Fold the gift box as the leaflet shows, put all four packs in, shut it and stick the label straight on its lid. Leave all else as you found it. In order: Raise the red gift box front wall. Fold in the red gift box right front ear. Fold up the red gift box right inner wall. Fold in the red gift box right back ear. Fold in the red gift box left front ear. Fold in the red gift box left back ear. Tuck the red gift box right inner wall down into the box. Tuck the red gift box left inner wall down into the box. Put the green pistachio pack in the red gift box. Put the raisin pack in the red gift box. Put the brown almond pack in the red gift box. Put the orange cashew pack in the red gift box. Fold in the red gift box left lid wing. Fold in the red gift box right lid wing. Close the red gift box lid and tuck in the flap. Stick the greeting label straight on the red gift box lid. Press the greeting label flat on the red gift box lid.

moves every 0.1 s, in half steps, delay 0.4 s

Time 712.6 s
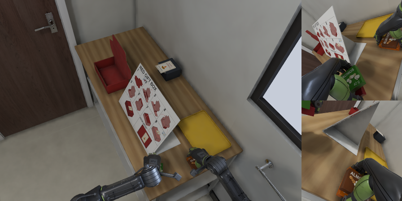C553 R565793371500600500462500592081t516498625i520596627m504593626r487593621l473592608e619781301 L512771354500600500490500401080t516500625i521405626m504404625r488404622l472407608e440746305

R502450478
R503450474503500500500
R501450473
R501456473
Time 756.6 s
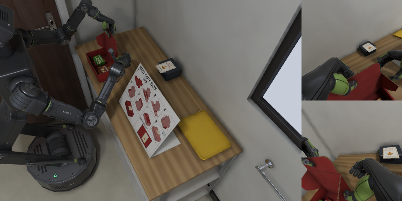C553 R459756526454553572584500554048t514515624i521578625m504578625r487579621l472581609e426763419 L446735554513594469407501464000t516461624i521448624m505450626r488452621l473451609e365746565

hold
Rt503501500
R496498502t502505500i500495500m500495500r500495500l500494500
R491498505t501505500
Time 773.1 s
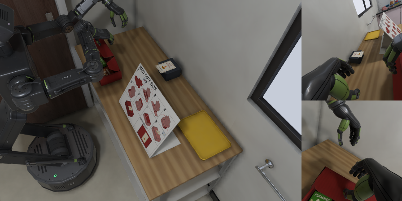C553 R436744545498598518588494546043t516518625i521577626m504577625r487577621l472579609e437711451 L456733578509596474408518535044t515483624i521424625m504423625r488423621l473421609e374725566

R500534497486498527500e493502512
R500520497
R501504496497500503500
Rt500504500i500498500r500494500l500494500
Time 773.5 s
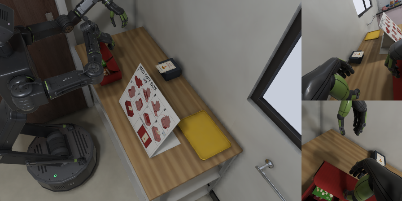C553 R436752543477597508587517546046t516516625i521577626m504577625r487577621l472579609e436714453 L456733578509596474408518535044t515483624i521424625m504423625r488423621l473421609e374725566

R500500497t501509500i500496500m500498500
R495502496503500497500r500499500
R482512488509500482500r500499500
R466522478516500467500t500507499
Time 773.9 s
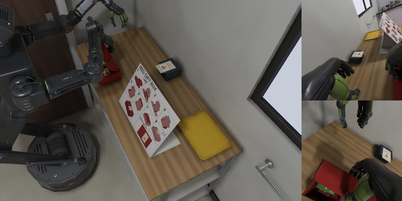C553 R435754542470595504586525545047t515514624i521576626m504577625r487576621l472578609e435713453 L456733578509596474408518534044t515483624i521424625m504423625r487423621l473421609e374725566

R457530473521500461500t499504499m500499500r500499500
R459534475523500459500t499502499i500499499
R462538477523500459500t499502500i500500499m499500500
R468538479522500464500t499502500i500501500e497522500 L499504494503504500500
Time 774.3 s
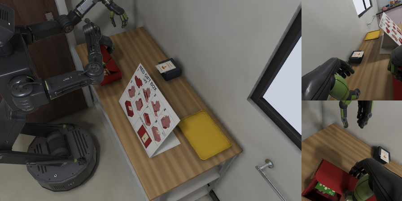C553 R432756541483598510588511546043t515517625i521575626m504576625r487575622l472573609e437715450 L456733578509596474408518535044t515483624i521424625m504423625r487423621l473421609e374725566

R480526486513500477500t499503500 L499538482514522498500
Rt499506499i500499500m501499500 L497574469524540499500
Rt499507499i500498500 L496590463528548497500
L497590462528548497500
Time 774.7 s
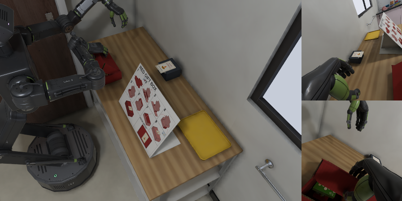C553 R425763537513596526586476545046t515514624i521575625m504577625r487575622l472573609e438720448 L456734578509596475408517536044t515483624i521424625m504423625r487423621l473421609e374725566

L495582452520540501500
L494572441512532504500
L493570438507528503500
L495568439506524505500
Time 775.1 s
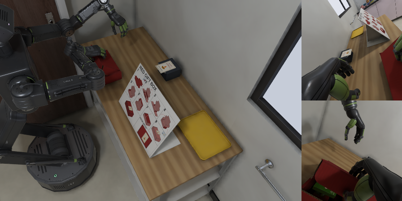C553 R424764537516595528585473544046t515515624i521575625m504577625r487575622l472573609e437720448 L456752572505600492426509566044t515483624i521424625m504423625r488423621l473421609e375732563

Rt498506500 L491564454505516504500
Rt498505500 L490560471502508501500
Ri500499500 L489560486
L489556491
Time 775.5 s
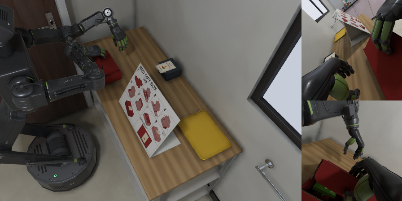C553 R424764537516595528585473544046t515515624i521575625m504577625r487575622l472573609e437720448 L454768560501600499442501581044t515483624i521424625m504423625r488423621l473421609e375741558

L491532495
L497508497
Rt499504500
hold
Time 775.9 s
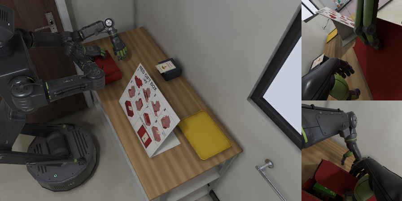C553 R424764537516595528585473544046t515514625i521575625m504577625r487575622l472573609e437720448 L452782556500600500445500583044t515483624i521424625m504423625r487423621l473421609e372749556

hold
Ri500500499
hold
L501496498
Rt499506499i500499500
Rt499508499i500498501 L500498497
hold
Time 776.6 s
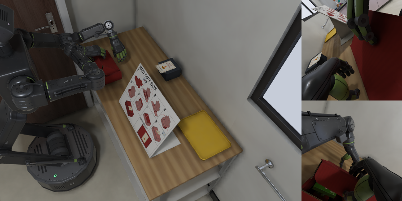C553 R424764537516595528585473544047t515514625i521575625m504577625r487575622l472573609e437720448 L452783556500600500445501583044t515483624i521424625m504423625r488423621l473421609e372750556

Ri500498500
R501502498501500498500t498506500 L497498497
R503508497504500495500t498505500i500499500 L491500492
R502514494503498493500t498504499 L483502489
R502516494503498493500t499503499i500501500m499500500 L480504486
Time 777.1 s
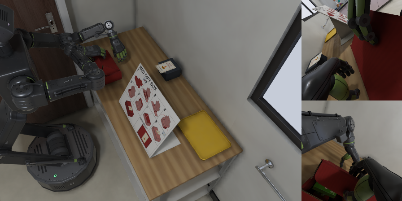C553 R424764537516595528585473544046t515515624i521575625m504577625r487575622l472573609e437720448 L452783556500600500445501583044t515483624i521424625m504423625r488423621l473421609e372749556

R502512494505500494500 L480504486
Rr501500500 L482502488
R503506497503500497500t500507500i500498500m500499500 L483500489
R498510496505500491500t500510499i500497500m500498500 L488500490
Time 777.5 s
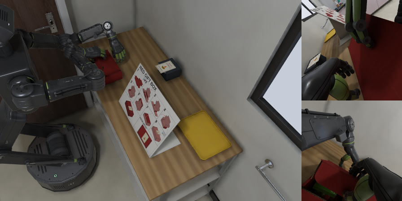C553 R424766536520593530583468545047t514514624i521575625m504577625r487575622l472573609e437722448 L449784554500600500445500583044t515483624i521424625m504423625r488423621l473421609e369753556

R494514495508500486500t501509500r499499500
R492518494509500482500
R492518494511500480500t500504500i500499500m500499500 Lt502501501
R494518495509500482500t500502500i500500499
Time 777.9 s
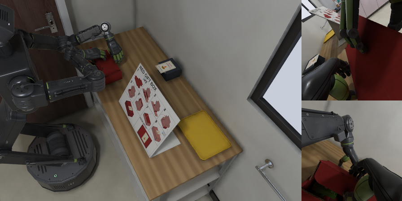C553 R424768536524592532582463544044t515516624i521574625m504576625r488575622l472573609e437724448 L446784552501600500444501583044t514482624i520424625m504423625r488423621l473421609e366756556

R495518496510500485500t500501500i500501500m501500500e492510509 L497500495502500501500i502500500
R495516496508500486500t499500500 Lt503500500
R495512496508500486500m500501500
Rt500501500
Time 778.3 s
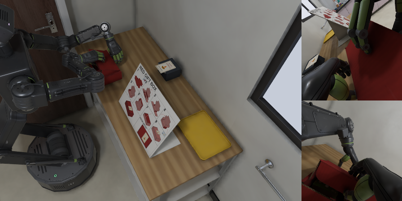C553 R423772535536585538576450541043t515517624i521574625m504576625r487575622l472573609e435727449 L446784552501600500444501583045t514483625i520424625m504423625r488423621l473421609e366756556

R501502498 Lt503500500
hold
Rt500504500m500499500
R501498498499500502500t500503500
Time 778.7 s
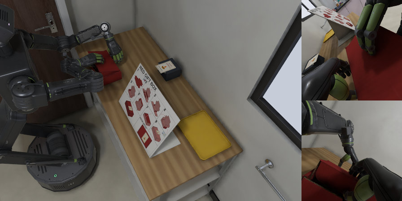C553 R422775535542580542572442538046t515515625i521575625m504577625r487575622l472573609e434729451 L446784552500600500444500583045t515483625i521424625m504423625r487423621l473421609e366756556

R499494494493498512500t500501500m500499500
R498492490487498523500t500499500i500501500m500502500r500501500l500501500
R495492491485498529500t500497500i500504500m500504500r500503500l500504500 Lt502499499
R493492492483500530500t500497500i500507500m500505500r500506500l500507500e511486486 Lt501499499
R495494493486500527500t500490500i500515500m500512500r500510500l501515500e509488489
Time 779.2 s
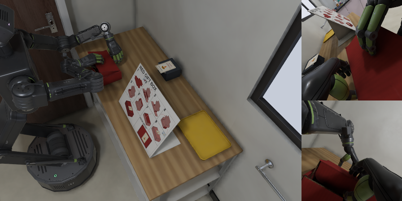C553 R422775534541581541573444539047t515514625i521575625m504577625r487575622l472573609e435729450 L446784552500600500444500583045t515483625i521424625m504423625r488423621l473421609e366756556

R492496494488500521500i500512500m500511500r500512500e506492492 Lt499500500i499500500
R492504494493500512500t500495499i500506499m500510499r500512499
R492508494t500500499i500501500m500503500r500508499l499504499
R491512492t500502500i500499500m500498500r500502500l499503499 Lt499501500
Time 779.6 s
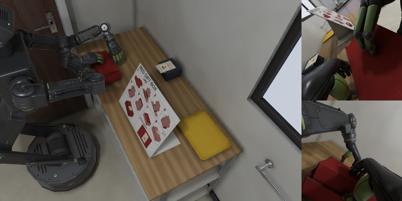C553 R420774533522592532582465545059t515509625i521581625m504584625r487581622l472579609e437726447 L446785552500600500444500583044t517482624i522424625m504423625r487423621l473421609e366756556

R489516491501500498500m500495500r500498500
R492516494m499493500r500496501
R494516495503500497500m499493500
R494516495503500497500m499492501
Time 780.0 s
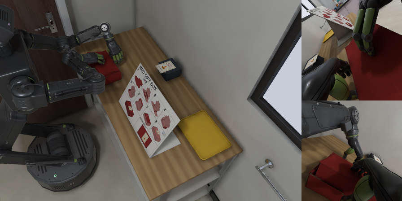C553 R418775532515595528584473547077t515502624i521592625m504596625r487595621l473591609e437727447 L446785552500600500444500583044t516482624i521424625m504423625r488423621l473421609e366756556

R494516495503500497500r500499500
R495516496503500497500m500493500
R495518496503500497500m500493500
R495516496503500497500
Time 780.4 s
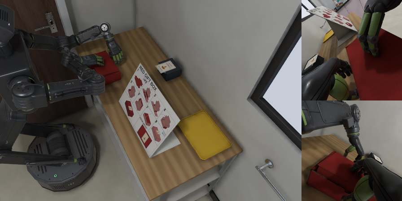C553 R417778531517594529584470546074t515503625i521590625m504594625r487592622l472592608e436730447 L446785552500600500444500583045t515483624i521424625m504423625r487423621l473421609e366756556

R495516496503500497500m500495500e497504503
L498498499
Rm500493501
hold
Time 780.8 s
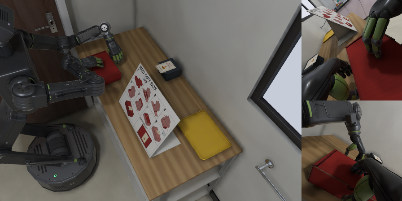C553 R417781531520593531583467546072t515503625i521590625m504591625r487591622l472592608e435732447 L446785552500600500444500583045t515483624i521424625m504423625r488423621l473421609e366756556

Rm500492501
R497506497497498503500t500506500i500492500m500489501r500493500l500494501 L503496500t500508500i500492500m500493500r500492500l500492500
R495490493t500511500i500488500m500487501r500488500l500488501 L509494505m500492500
R497472487499496502500i500488500r500488500l500488500 L517486508
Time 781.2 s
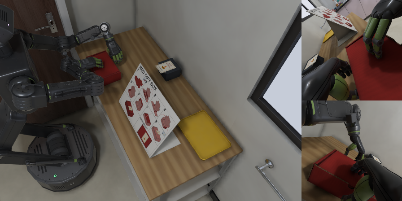C553 R416782531523592532582464545073t515503625i521590625m504592625r487591622l472592608e435732448 L446785552500600500444500583045t515483624i521424625m504423625r487423621l473421609e366756556

R509450476502498494500t500510500i500488500m500488500r500488500l500493499 L513464506
R525436463506500487500t500509500i500493500m500488500r500489500l500492499e523462472 L509442502
R532432457508502481500t500509500i500495500m500494500r500495500l500495500e525458466 L504432501
R544436456509504476500t500503500i500496500m500494500r500496500l500495500e526456462 L503430505498496499500
R568452457507506472500t500504500i500497500 L495430522497484497500
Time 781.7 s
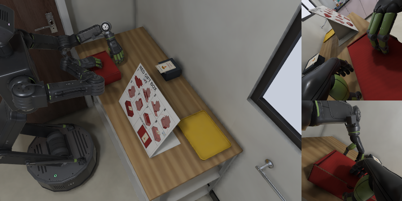C553 R416778529522592532581464547051t515513625i521578625m504580626r487579622l473579609e437729446 L448783554500600500444500583059t515490624i521416625m504416625r487415621l472413609e369752556

R590468462507510469500t500503499m500498499 L487430538495470496500
R599476464507512469500t501509498i500496499m500497499e518478445 L485426547492464494500
R600480465507512469500t500501500i500501500m500500499e516478449 L486436543492466494500
R602482472507510469500i500501500m500501500e511478458 L491462524497480497500
